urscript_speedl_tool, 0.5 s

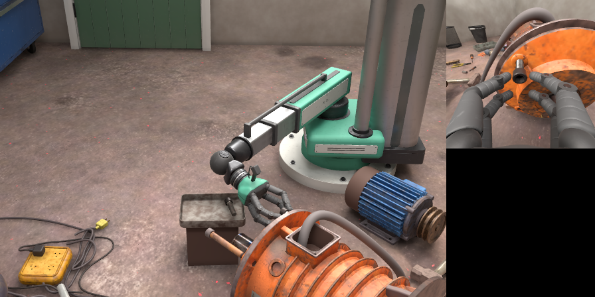R 152 909 1160, 66 27 -70, -73 1 -69, 29, tips 18 -23 146, 18 23 146, -18 22 146, -18 -22 146. Camera 1184, 0 51 86, 100 1 0

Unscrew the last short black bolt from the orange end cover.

speedl(in_tool([0.015, -0.032, 0.002, 0.03, 0.07, 1.96]), a=5)
rq_move(197)
set_thumb([0.000, 0.000, 0.000])
set_index([0.000, -0.002, 0.000])
set_middle([0.000, 0.000, 0.000])
set_ring([0.000, 0.000, 0.000])
